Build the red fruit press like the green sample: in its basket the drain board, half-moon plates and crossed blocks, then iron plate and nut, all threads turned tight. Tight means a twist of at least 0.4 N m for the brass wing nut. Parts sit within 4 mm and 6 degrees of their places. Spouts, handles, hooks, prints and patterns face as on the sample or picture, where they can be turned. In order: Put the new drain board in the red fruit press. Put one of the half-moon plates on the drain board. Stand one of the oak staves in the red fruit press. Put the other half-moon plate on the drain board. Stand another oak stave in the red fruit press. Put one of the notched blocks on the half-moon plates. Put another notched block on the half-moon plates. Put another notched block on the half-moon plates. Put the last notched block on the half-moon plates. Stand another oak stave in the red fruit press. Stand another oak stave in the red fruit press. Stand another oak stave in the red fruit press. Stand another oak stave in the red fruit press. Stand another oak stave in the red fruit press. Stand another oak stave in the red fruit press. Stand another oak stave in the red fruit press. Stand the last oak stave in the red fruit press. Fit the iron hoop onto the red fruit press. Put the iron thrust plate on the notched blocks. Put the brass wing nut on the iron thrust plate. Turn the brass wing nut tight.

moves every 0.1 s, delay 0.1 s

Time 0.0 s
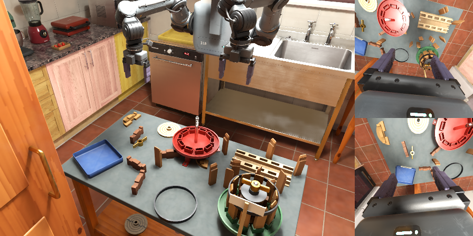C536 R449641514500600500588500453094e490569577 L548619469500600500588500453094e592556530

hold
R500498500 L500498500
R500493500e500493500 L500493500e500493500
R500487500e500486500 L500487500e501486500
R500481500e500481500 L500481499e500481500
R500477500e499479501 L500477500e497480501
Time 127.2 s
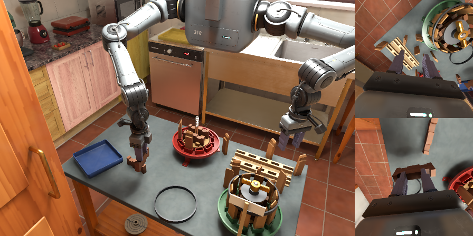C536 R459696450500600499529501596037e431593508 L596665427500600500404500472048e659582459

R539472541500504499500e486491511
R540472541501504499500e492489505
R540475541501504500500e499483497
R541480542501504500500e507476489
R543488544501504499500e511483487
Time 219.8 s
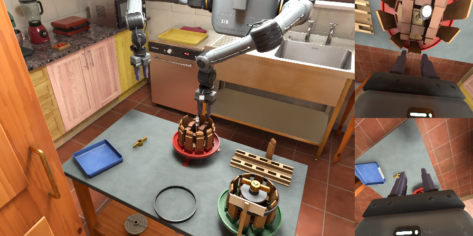C536 R446665564500600500572500569039e438571632 L528691521500600499412500547039e575580482

L525481490500507500508
L540497483500511500500e530487481
L550508478500514500500
L554512477500515500500
L556513477500515499500
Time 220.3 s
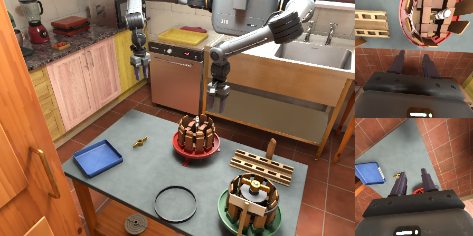C536 R446665564500600500572500569039e438571632 L544683513499600499421500561047e589571473

L556513477501515499500e559510481
L555512477501516500500e574522484
L556512476500516500500e581525491
L556513476500515500500e581523501
L556513476500515500500e582518509
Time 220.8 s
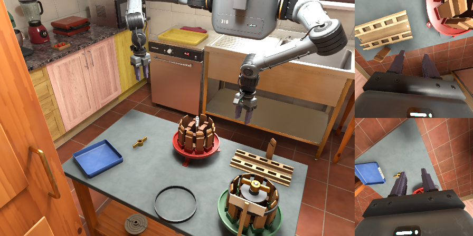C536 R446665564500600500572500569039e438571632 L575690500499600500442500581047e624578464

L555512477500516500500e574511516
L552511478500515500500e567506521
L544514481499512499500e551505519
L529519487499508499500e527508513
L515519493500505500500e513509508
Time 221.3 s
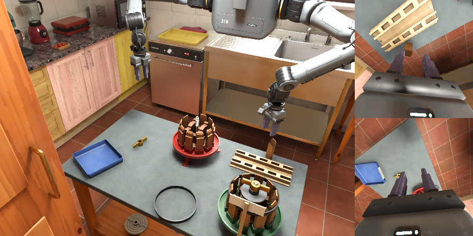C536 R447665564500600500572500569039e438571632 L603697488500600500466500594047e662584472

L505511498
hold
L499500500
hold
hold
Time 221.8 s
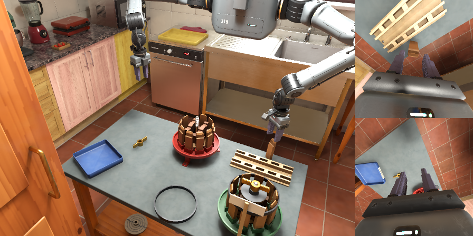C536 R446665564500600500572500569039e438571632 L607702486500600500470500595047e665587474

L500502500
L499505500
L500512500
L500518499
L500521500
L499520500
